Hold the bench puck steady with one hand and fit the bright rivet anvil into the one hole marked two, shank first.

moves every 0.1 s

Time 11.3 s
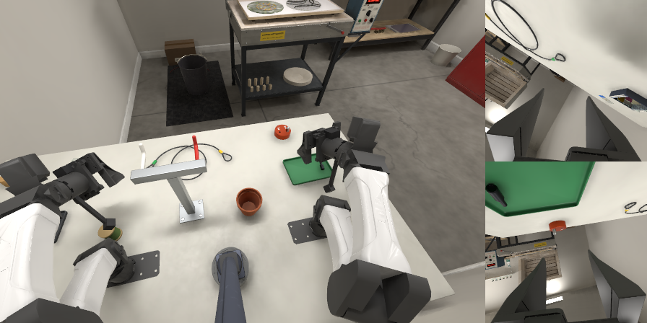C554 R555625361465546581408500460075 L399627331498558582408530477075

R500500500500500500460 L500500500500500500460
R500500501499501500460 L504502504499502498460
R501501504498502501460 L509504510497506495460
R501501508495504501500 L517506521495511490460
R501501511493505502500 L525507531494516484472
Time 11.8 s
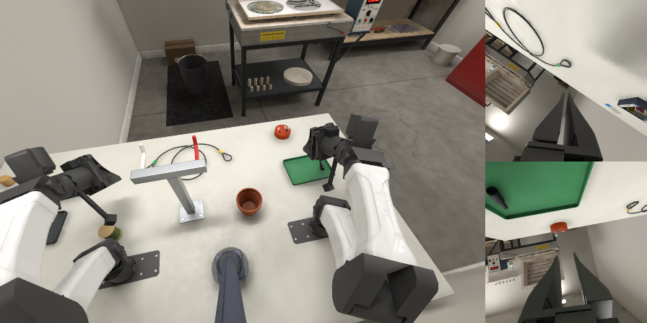C554 R555625363467550580407497463026 L403629336511561578409537483000

R501500514492507502500 L533506541493519480500
R500501516491509502500 L539504549492520477500
R500501518490510502500 L542502555493519475500
R499500518491510502500 L543500556493517475500
R498500518491509502500 L541499556494515476500
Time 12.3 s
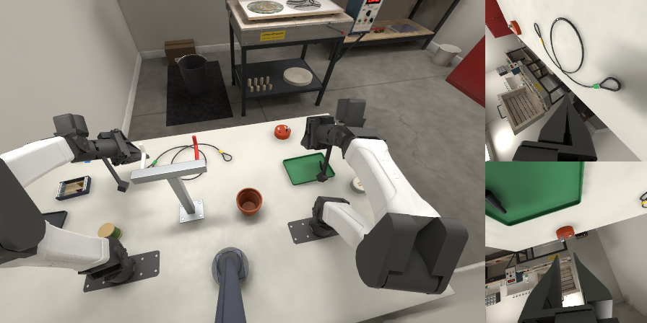C554 R554626370475561576403489477026 L421630360554556562426567503000

R498501517491510502500 L539497559494514477500
R497502517492510501500 L538497558495513478500
R497503516492511501500 L537497557495513478500
R496502517491512501500 L538498556495513478500
R496502518490512501500 L539499556494513478500
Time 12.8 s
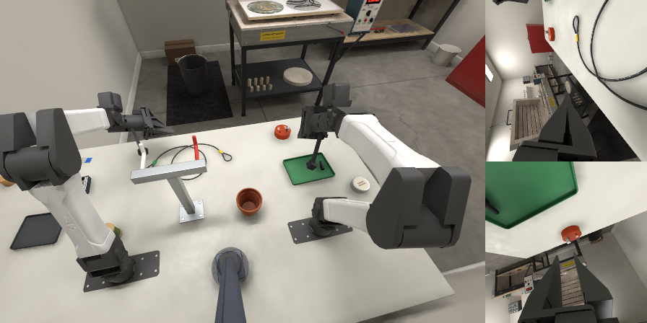C554 R553627378486570570401485496026 L438629387582536544456589510000

R496502519490513501500 L541500554494514479500
R495503520489515501500 L544500550494515481500
R494504521489517500500 L550500544494516483500
R494505523488518500500 L555500538494516486500
R495506524488518500500 L560501529494514490500
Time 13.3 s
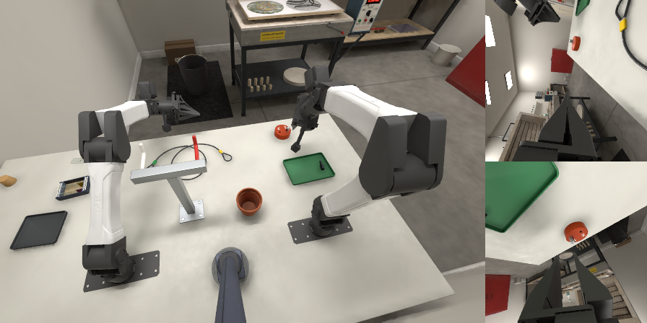C554 R550628389502581558404486523026 L461628410597514521484598510000

R496506524489518500500 L563501520495511493500
R497507523490517499500 L566501513496507496500
R497508521490516499500 L567501508497504499500
R497508519491514499500 L568503504498500501500
R497508517492513499500 L569506501498497503500
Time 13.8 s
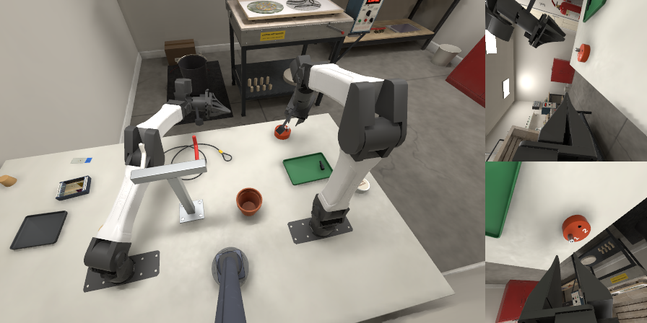C554 R549632399515589543413492548026 L491629415598511513488599508000

R498509515493512499500 L569509499498494504500
R498510515493512498500 L569511497499492505500
R499509513494511499500 L563514495499491506500
R499508511495509499500 L554512494500491506500
R499507507497506499500 L541510494500493505500
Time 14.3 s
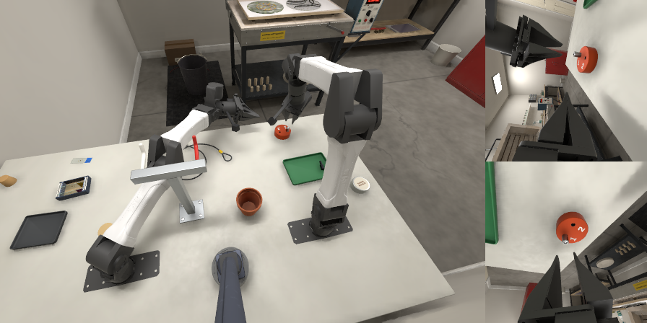C554 R547635406522592532422498562026 L520633413595519525479598506000

R500506505498505499500 L530510495499495504500
R501504503 L521507496500496503500
R501502503498502499500 L514507497
R500501502 L507504498
L504501499
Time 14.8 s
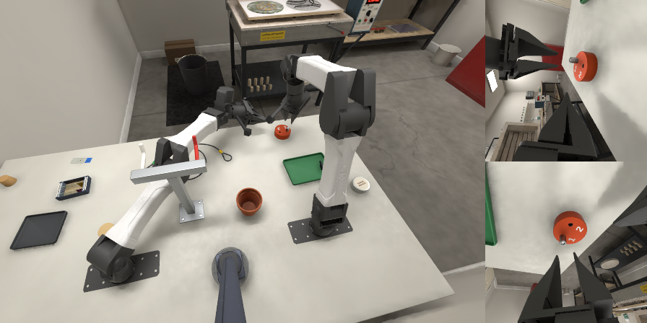C554 R547637407524593529424499564026 L528636411593522529475597505000

R501501500500501500500
L500502500
L500502500499499501500
hold
L500498501500499500500
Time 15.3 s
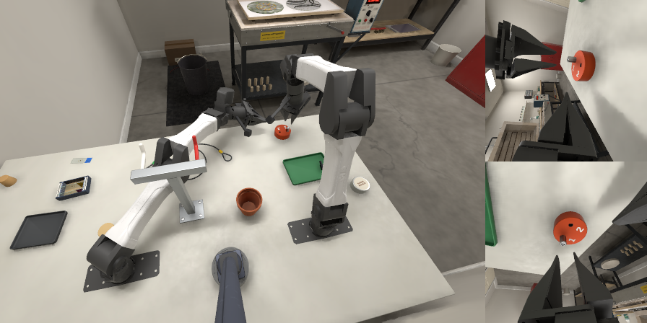C554 R547637407524593529424499565026 L528637411593523530475597505000

hold
hold
R500501500500501500500 L500498501
R501505499501502500500 L500500500
R501509498501504499500 L501502499500500500500
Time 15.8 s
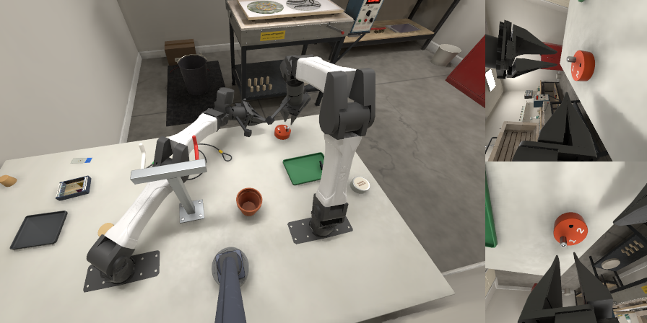C554 R548638407524593529425499566026 L528637411593523529474597504000

R501511498502505499500 L501504499
R501511500502505499500 L501505499500501500500
R501513500 L501507499
R500514501 L501508498499501500500
R500514501 L501508498
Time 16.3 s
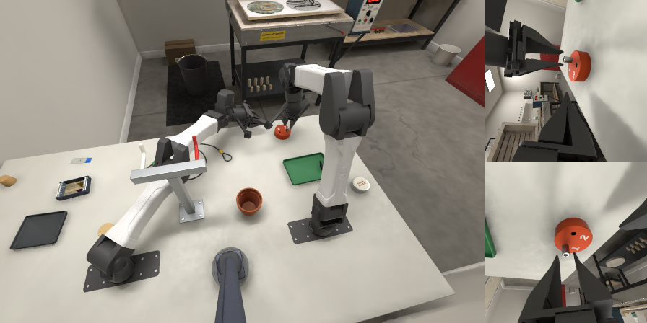C554 R548644406526592529428499569026 L528640410593524529474597504000

R500514501 L501507498
R501511500 L501505498
R501508500
R501505501
R501503501
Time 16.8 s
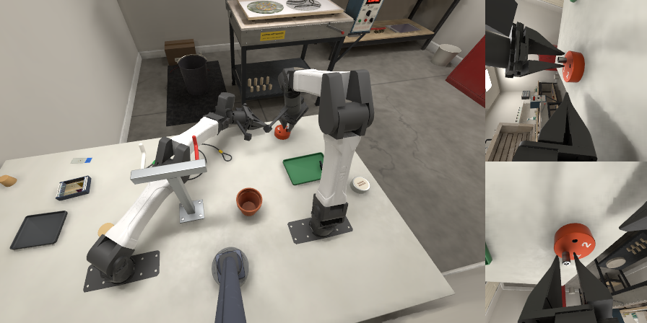C554 R548648406526592529428499569026 L528642410593524528474596503000

L501496500
hold
hold
hold
R501502500
R501502500500500499474
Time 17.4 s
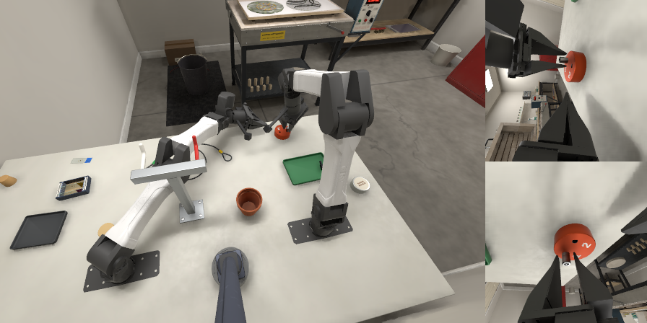C554 R548648406526592529428499569026 L528642410593524528474597503000

hold
hold
hold
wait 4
R496502502501496499500 L501500498
R491502503501490499500 L501501498499501500500
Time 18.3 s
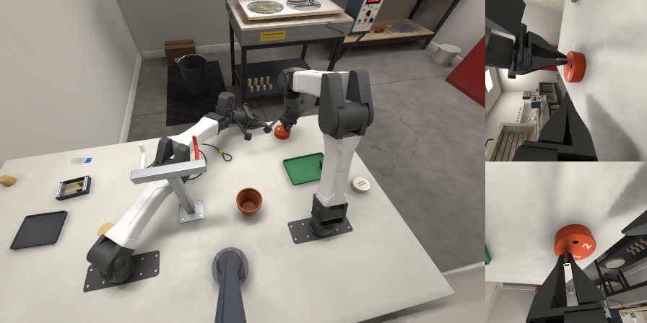C554 R550653401527592530426500567013 L531647404593524528474596503000

R485502505501485500500 L500500497499502500500
R479502506500482501500 L500500497499502500500
R477502504499481502500
R478502504499483501500 L500504498498501500500
R481502503499487501500
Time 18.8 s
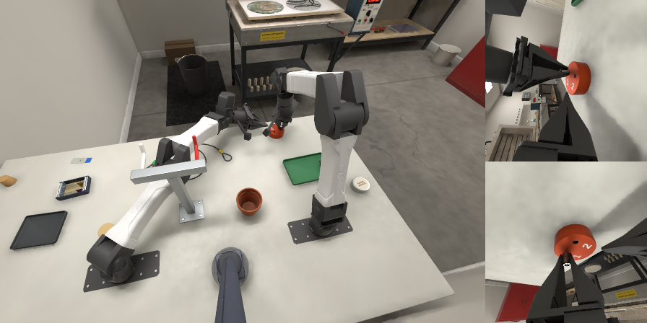C554 R540648409519591536411500546013 L529642409593524526474597503000

R485502503500491502500
hold
R497503500
R498502499499499501500
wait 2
L502503499499498501500
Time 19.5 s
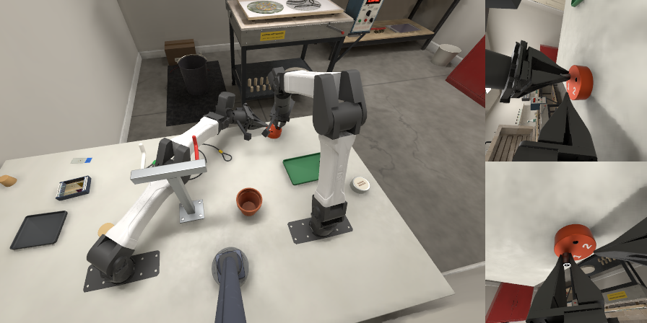C554 R538648409517591537409500541013 L529642409593524526474597503000

R498501500 L504505500499497501500
L503504501499497500500
L502503501
L501506501
L501506502
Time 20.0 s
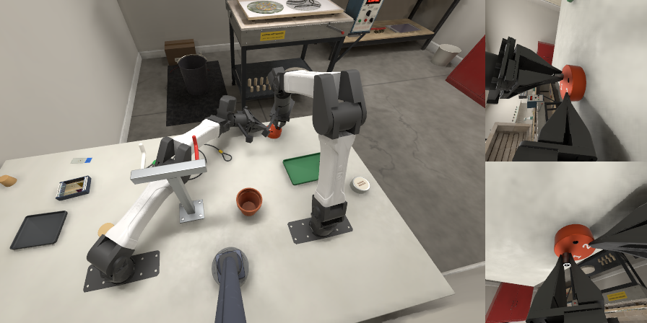C554 R538648409517591537409500541013 L530646409592525528473596500000

L501512501
L501515500
R497500500 L500517500
R497498500500499500500 L499519500
R497494500
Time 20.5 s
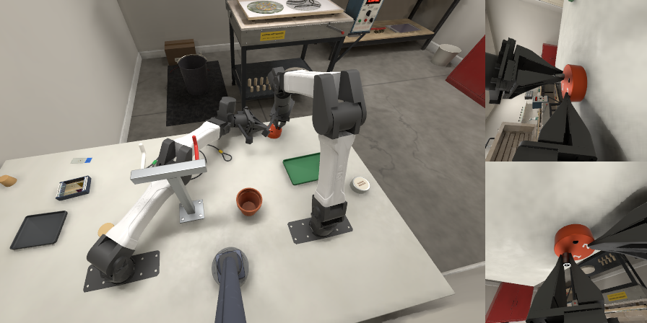C554 R538648409517591537409501541013 L530646409594521528477597504000

R497492500
R497489501500500500500 L498519499
R497489501
R498492501500500500500
R498496501
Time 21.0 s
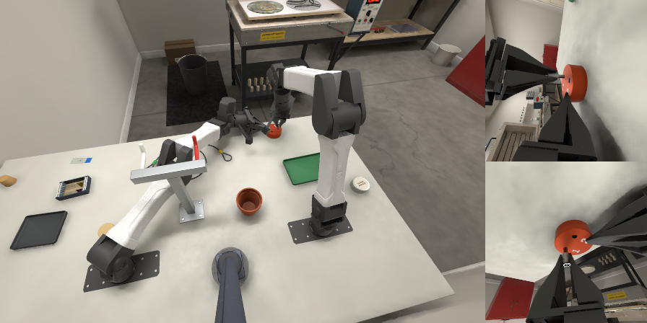C554 R538644409519591536409502541013 L530646409594520528478597505000

hold
hold
R498493501
R499487501
R499485501
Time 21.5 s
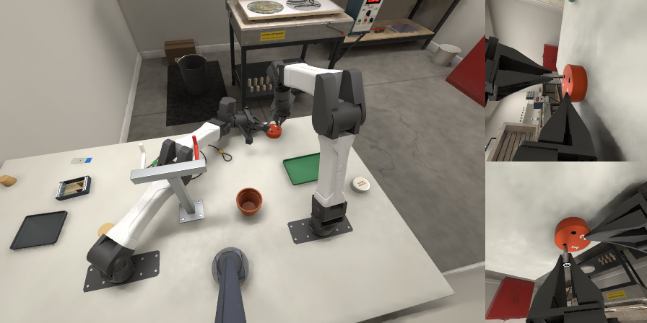C554 R538641409518591536409502541013 L530646409594520528478597505000

R499487500
R499491500
R499494499
hold
hold
R498498500
